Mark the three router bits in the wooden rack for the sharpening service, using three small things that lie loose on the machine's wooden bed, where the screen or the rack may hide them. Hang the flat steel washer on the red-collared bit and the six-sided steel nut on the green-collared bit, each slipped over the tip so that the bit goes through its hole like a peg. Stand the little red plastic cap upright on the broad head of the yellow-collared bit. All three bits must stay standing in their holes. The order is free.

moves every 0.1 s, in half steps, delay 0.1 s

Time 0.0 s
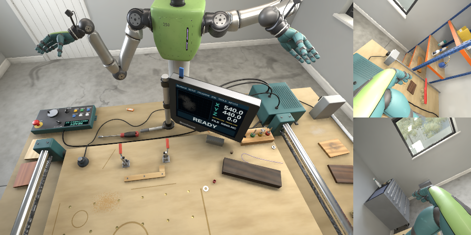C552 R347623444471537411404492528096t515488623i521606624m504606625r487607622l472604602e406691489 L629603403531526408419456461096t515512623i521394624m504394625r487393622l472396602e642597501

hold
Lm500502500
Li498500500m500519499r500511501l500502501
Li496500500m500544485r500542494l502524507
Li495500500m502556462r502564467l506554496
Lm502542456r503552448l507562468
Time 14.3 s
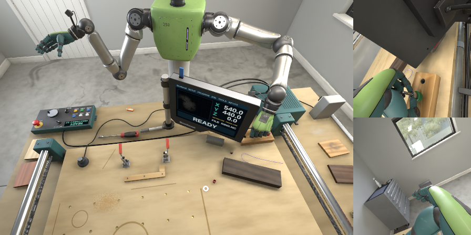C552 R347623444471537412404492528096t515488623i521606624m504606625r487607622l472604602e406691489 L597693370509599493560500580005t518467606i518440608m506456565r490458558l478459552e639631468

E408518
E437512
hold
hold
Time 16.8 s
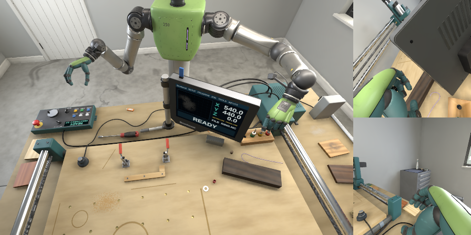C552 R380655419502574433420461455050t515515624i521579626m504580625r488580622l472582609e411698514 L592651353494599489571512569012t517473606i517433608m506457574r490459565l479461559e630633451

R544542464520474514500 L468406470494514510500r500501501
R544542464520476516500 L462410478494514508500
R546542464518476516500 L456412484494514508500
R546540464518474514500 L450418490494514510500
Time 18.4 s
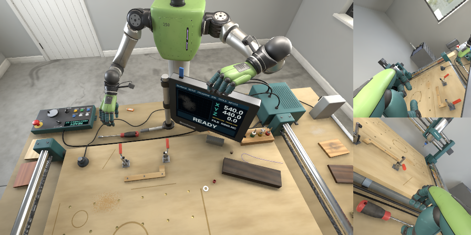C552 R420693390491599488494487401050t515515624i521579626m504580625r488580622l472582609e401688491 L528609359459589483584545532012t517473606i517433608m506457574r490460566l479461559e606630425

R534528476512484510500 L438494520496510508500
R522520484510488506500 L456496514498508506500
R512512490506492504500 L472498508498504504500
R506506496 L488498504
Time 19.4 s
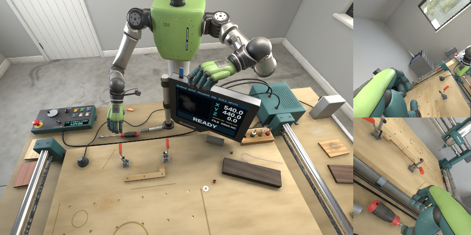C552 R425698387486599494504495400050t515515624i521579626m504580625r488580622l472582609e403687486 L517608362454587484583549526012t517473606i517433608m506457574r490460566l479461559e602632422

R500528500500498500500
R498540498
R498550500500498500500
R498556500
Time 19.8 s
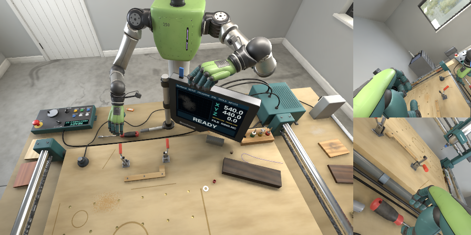C552 R425705386486599494505495400050t515515624i521579626m504580625r488580622l472582609e403689489 L517608362454587484583549526012t517473606i517433608m506457574r490460566l479461559e602632422

R500552500500498500500
R500544500
R500532500
R500522500
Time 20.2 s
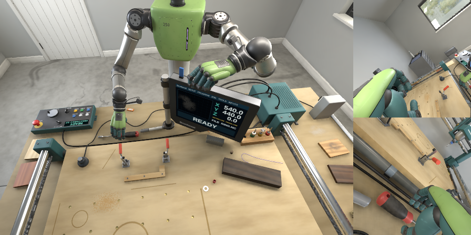C552 R425716386486599494506495400050t515515624i521579626m504579625r488580622l472582609e404691492 L517608362454587484583549526012t517473606i517433608m506457574r490460566l479461559e602632422

R500512500
R500506500
hold
hold
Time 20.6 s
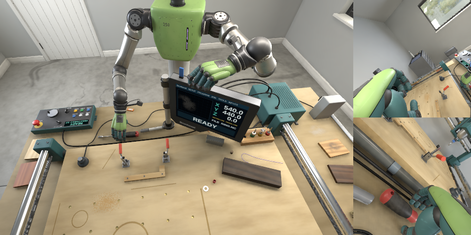C552 R425718386486599494506495400050t515515624i521579626m504579625r488580622l472582609e405691492 L517608362454587484583549526012t517473606i517433608m506457574r490460566l479461559e602632422

Rt500502500i500497500m500497500r500497500l500498500
Rt500505500i500495500m500495500r500495500l500496500
Ri500495500m500495500r500495500l500496500
Rt500504500i500494500m500495500r500495500l500496500
Rt500504500i500494500m500495500r500495500l500496500
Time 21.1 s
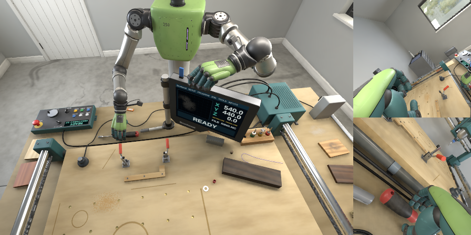C552 R425718386486599494506495400040t515519624i521574626m504574625r488575622l472578609e405691492 L517608362454587484583549526012t517473606i517433608m506457574r490460566l479461559e602632422

Rt500504500i500494500m500495500r500495500l500496500
Rt500504500i500494500m500495500r500495500l500495500
Rt500504500i500494500m500495500r500495500l500495500
Rt500504500i500494500m500495500r500495500l500495500
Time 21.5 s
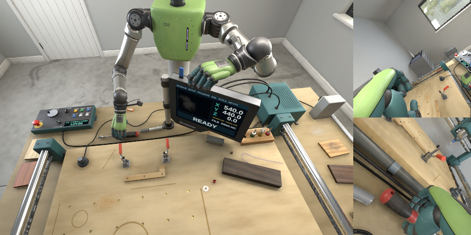C552 R425718386486599494506495400029t515523624i521566626m504568625r488569622l472572609e405691492 L517608362454587484583549526012t517473606i517433608m506457574r490460566l479461559e602632422

Rt500504500i500494500m500495500r500495500l500495500
Rt500504500i500493500m500495500r500495500l500495500
Rt499500500i500499500m500495500r500495500l500494500
Rt500504499i500497498m500499499r500493500l500492500
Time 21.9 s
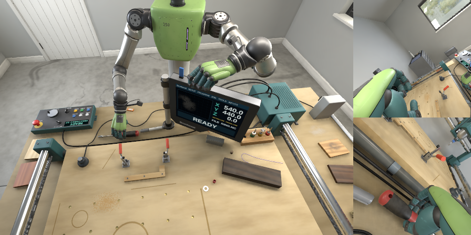C552 R425718386486599494506495400022t515525625i521562626m504563626r488562622l472566609e405691492 L517608362454587484583549526012t517473606i517433608m506457574r490460566l479461559e602632422

Rt500509498i500496498
Rt501514497i500494498m500499499
Ri500493498m500498499
Ri499492498m500496499r500499500l500498500
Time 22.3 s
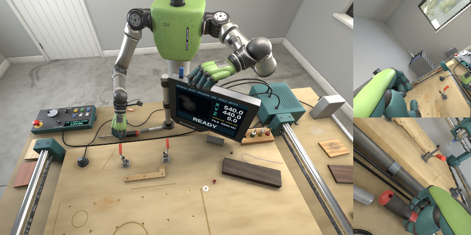C552 R425718386486599494506495400021t515527624i521562626m504564625r488557622l472559609e405691492 L517608362454587484583549526012t517473606i517433608m506457574r490460566l479461559e602632422

hold
Ri499491498
hold
hold
Lt500501502i500499502m500500501
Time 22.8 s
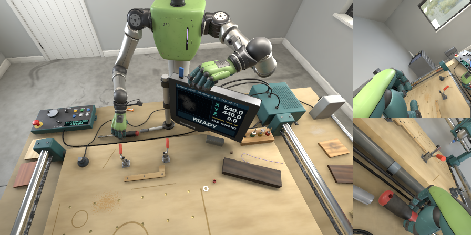C552 R425718386486599494506495400021t515527625i521562626m504563625r488556622l472558609e405691492 L517608362454587484583549526012t517473606i517433608m506457574r490460566l479461559e602632422

Lt500507509i500491511m499499512
Lt500520517i502477517m498490532
Lt499531516i502467513m499461547
Lt498530508i505472505m501440538
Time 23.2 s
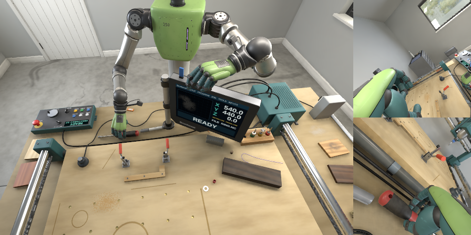C552 R425718386486599494506495400021t515527625i521562626m504563625r488556622l472558609e405691492 L517608362454587484583549526047t518491623i518410625m505447607r490460566l479461559e602632422

Lt498521500i506485499m502454519
Li504495499m502473502
Lm500489499
hold
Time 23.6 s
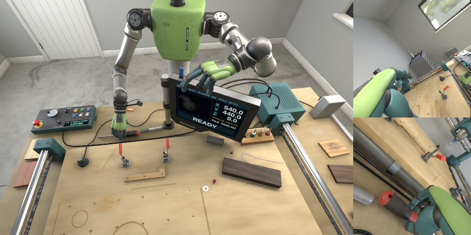C552 R425718386486599494506495400021t515527625i521562626m504563625r488556622l472558609e405691492 L517608362454587484583549526096t516512623i523395624m506398625r490460566l479461559e602632422

Lm500496500
hold
Lt500492501i500506501m500503500
R500498500 Lt500487501i500511501m500509500
R500492500 Lt499484501i500514501m500512500
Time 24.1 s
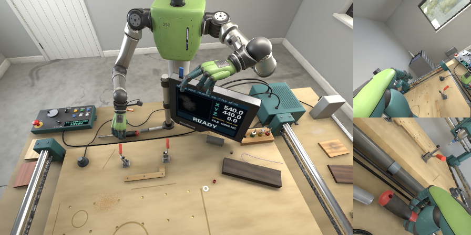C552 R425718386486599494506495400021t515527625i521562626m504563625r488556622l472558609e405691492 L517608362454587484583549526091t516505624i523401625m506397625r490460566l479461559e602632422

R502482500500500498500 Lt499486500i501512500m500512500
R506472500 Lt500486500i500511500m500512500
R516456498502498494500 Lt500493500i500511500m500512500
R528442496504498490500 Lt500493500i500505500m500512500
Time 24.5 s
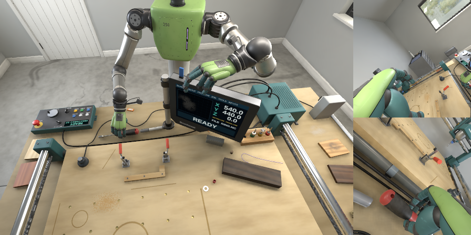C552 R426712386489599495506495400021t515527625i521562626m504563626r488556622l472558609e404690490 L517608362454587484583549526059t515489624i523416626m506413625r490460566l479461559e602632422

R542432492506498486500 Li500504500m500505500
R552428490506498482500 Li500503500m500505500
R558422488506498478500 Lt500498500m500501500
R560422484506498478500 Lm500502500
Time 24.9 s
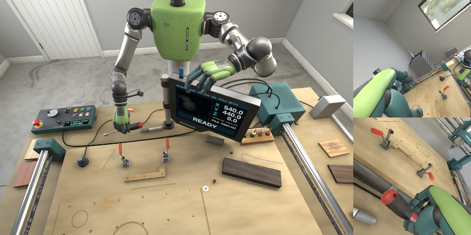C552 R438697385502600499507499400021t515527625i521561626m504563626r488556622l472558609e408688480 L517608362454587484583549526050t515485624i523421626m506420625r490460566l479461559e602631422

R560424482508496478500 Lt500497500i500502500m500501500
R560428480506496476500 Lt501493499i500504499m500504499r500500497l500500498
R562426478506496476500 Lt500501500i500501500m500501500r500499500l501500500
R566428476506496476500 Li500499500r500500501l500500501
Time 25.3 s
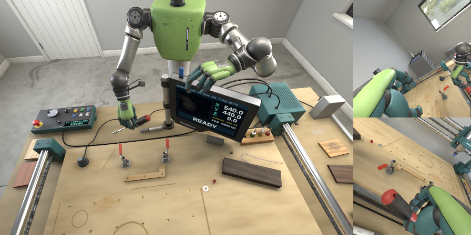C552 R452680381519598504510502401021t515527625i521561626m504563626r488556622l472558609e416684467 L517608362454587484583549526042t515481624i523424625m506423625r490460564l479461558e602631422

R568428472504494474500e526466442
R568430470504494474500e500454448
R568432468502494474500e494448450
R566436468502494474500e498450456
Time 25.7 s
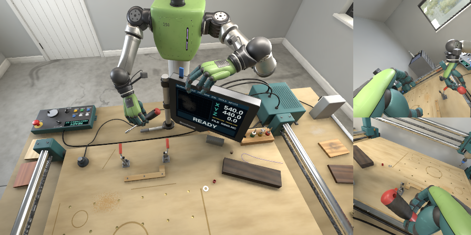C552 R467665374537592508515503401021t515527625i521561626m504563626r488556622l472558609e418674454 L517608362454587484583549526048t515485624i523422625m506422625r490460566l478461560e602631422

R568436466502492472500e502450456
R568438464500492472500e498446458
R570436460500492474500e494438460
R564440462500494474500e494436462
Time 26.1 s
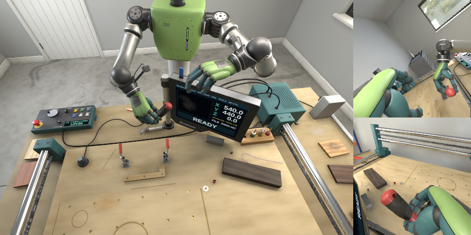C552 R483651367554583512521501402021t515527625i521561626m504563626r488556622l472558609e418662445 L517608362454587484583549526048t515485624i523422625m506422625r490460566l478461560e602631422

R566440462500494474500e498436464
R564442462502494474500e514444466
R558446466502494476500e532462472
R546458474500496480500
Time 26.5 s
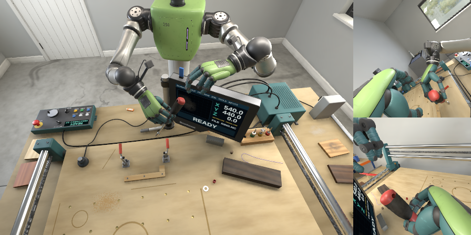C552 R497638359568571517526498403021t515527625i521561626m504563626r488556622l472558609e422650438 L517608362454587484583549526048t515485624i523422625m506422625r490460566l478461560e602631422

R532470482500498486500
R520482488500500492500
R510492494
hold
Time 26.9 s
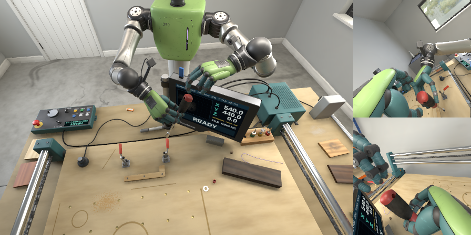C552 R503633356573566518527496404021t515527625i521561626m504563626r488556622l472558609e426648435 L517608362454587484583549526048t515485624i523422625m506422625r490460566l478461560e602631422

hold
hold
hold
Rt502512497 L496502500500500498500
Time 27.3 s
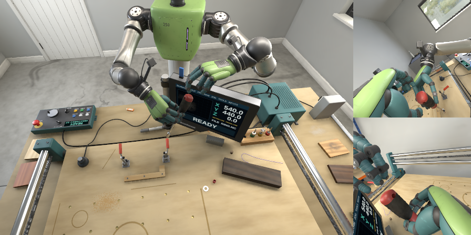C552 R503633356573566517526496404021t515527625i521561626m504563626r488556622l472558609e426648435 L517608362454587484583549526048t515485624i523422625m506422625r490460566l478461560e602632422

L492506498500500494500
L484514498500498492500
L480522496500498492500
L476530496500500492500
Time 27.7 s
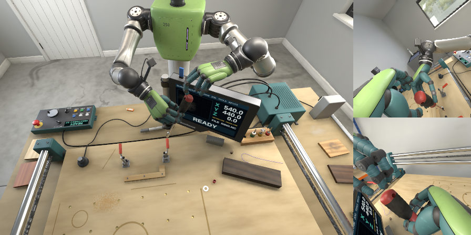C552 R502633356573566517526496404021t515527624i521562626m504563626r488556622l472558609e426648435 L514611361458589483585545527048t515485624i523422625m506422625r490460566l478461560e600631421

L476534494500498492500
L480536494
L484536494
L488532494
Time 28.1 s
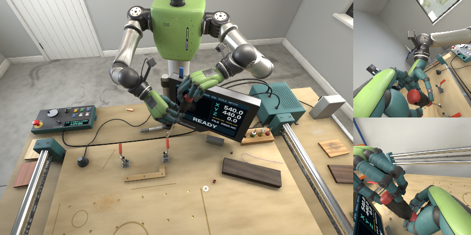C552 R502633356573566517526496404021t515527624i521562626m504563626r488556622l472558609e426648435 L510619360461591483586542528048t515485624i523422625m506422625r490460566l478461560e598633421

L490522496
L494512498
L496508500
hold
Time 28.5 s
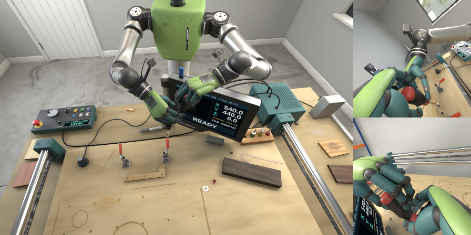C552 R502633356573566517526496404021t515527624i521562626m504563626r488556622l472558609e426648435 L508622359461591483586542528048t515485624i523422625m506422625r490460566l478461560e598635421

L500500500
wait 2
Lt500497500i500503500m500503500
Lt500495500i500505500m500505500
hold
Lt500496500i500505500m500505500
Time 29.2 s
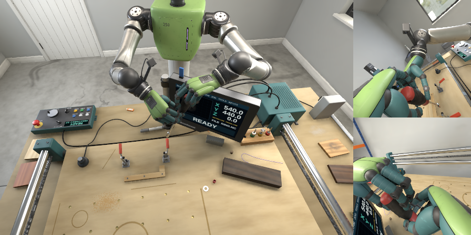C552 R502633356573566517526496404021t515527624i521562626m504563626r488556622l472558609e426648435 L508622359461591483586542528042t515482624i523425625m506425625r490460566l478461560e598635421

Lt500496500i500505500m500505500
Li500505500m500505500
Lt500496500i500505500m500505500
Lt500496500i500505500m500505500
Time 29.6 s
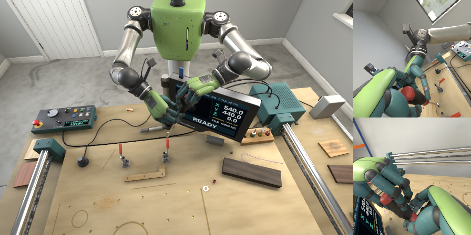C552 R502633356573566517526496404021t515527624i521562626m504563626r488556622l472558609e426648435 L508622359461591483586542528032t515478624i523431625m506431625r490460566l478461560e598635421

Lt500496500i500505500m500505500
Lt500496500i500505500m500505500
Lt500496499i500502499m500502499
Lt501487497i499505498m500505497r500499498l501500498
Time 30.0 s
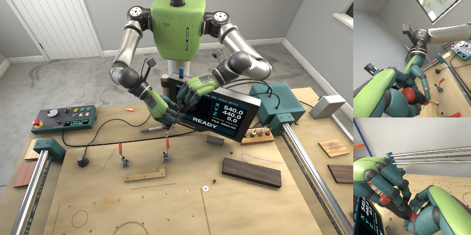C552 R502633356573566517526496404021t515527624i521562626m504563626r488556622l472558609e426648435 L508622359461591483586542528026t515476625i524435626m506435626r490460566l478461560e598635421

Lt502479494i499509497m500509496r500500497
Lt502477493i499510497m500510496l501500497
Li499511497m499511496r500500497l501500497
Lm499512496r500500497
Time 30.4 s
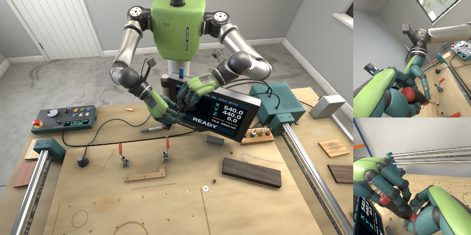C552 R502633356573566517526496404021t515527624i521562626m504563626r488556622l472558609e426648435 L508622359461591483586542528023t515473624i524435625m507435625r490460564l479461557e598635421

Lr500500497l501500498
Li498511497r500500497l500500498
hold
Rt501509498i500494498m500497499 Lt502478493r500499497l500500498
Rt500503499i500498499m500499499
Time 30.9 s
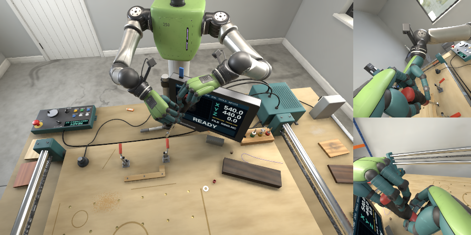C552 R502633356573566517526496404021t515526625i521562626m504563625r488556622l472558609e426648435 L508622359461591483586542528023t515473624i524436625m506435625r490460558l479461553e598635421

Rt500499500i500501500m500501500r500501500l500501500 Lr500499498l500499498
Rt500499500i500501500m500502500r500502500l500502500
Rt500498500i500502500m500502500r500503500l500503500
Rt500498500i500502500m500503500r500503500l500503500 Lr500499499l500499499
Rt500495500i500507500m500505500r500507500l500507500
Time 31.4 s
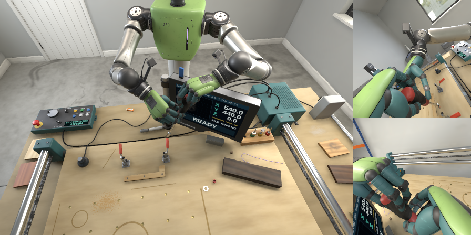C552 R502633356573566517526496404026t515524625i521564626m504566625r488559622l472560609e426648435 L508622359461591483587542528023t515473624i524436625m506435626r490459557l478459552e598635421

Rt500493500i500511500m500509500r500515500l500515500
Rt500496500i500509499m500507500 Lr499499499l500499499
Rr500510500l501510500
hold
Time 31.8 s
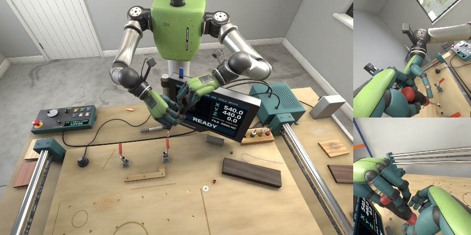C552 R502633356573566517526496404040t515519625i521574625m504574626r488573622l472575610e426648435 L508622359462591483587542528023t515473624i524436625m506435626r490458556l478458551e598635421

hold
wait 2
R496496500
R492492498
R484486496
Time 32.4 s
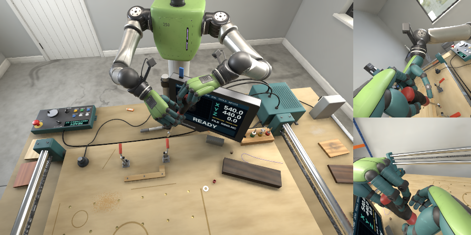C552 R502633356573566517526496404040t515519625i521575625m504574626r488575622l473576610e426647435 L508622359462591483587542528023t515473624i524436625m506435626r490458556l478458551e598635421

R474480496
R460476496
R450476498
R440482502
